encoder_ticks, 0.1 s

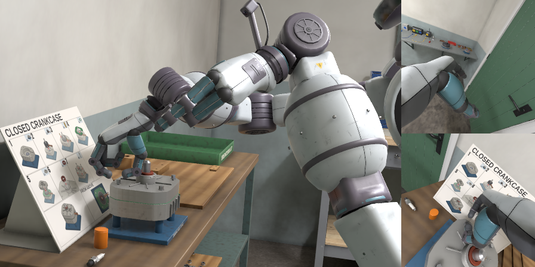R joints 101 18 -72 95 44 -83 56, 786 129 995, 0 0 -100, 97 26 0, 9, tips 24 37 133, 26 80 136, 9 55 92. L joints 36 56 33 139 26 -115 109, 532 589 1232, 79 5 -61, 9 -100 4, 68, tips 21 2 153, 21 -118 155, 9 -54 93. Torso joints 439. Base. Camera 272 1553 1380, 21 -96 -17, -97 -23 7
3197,2250,1227,3131,2554,1104,2688,9,24,37,133,26,80,136,9,55,92,2461,2690,2428,3625,2338,739,3287,68,21,2,153,21,-118,155,9,-54,93,439,0,0,2048

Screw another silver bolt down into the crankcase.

3191,2251,1225,3132,2548,1108,2689,9,24,37,133,27,79,136,9,54,92,2461,2690,2428,3625,2338,739,3287,68,21,2,153,21,-118,154,9,-54,93,439,0,0,2048
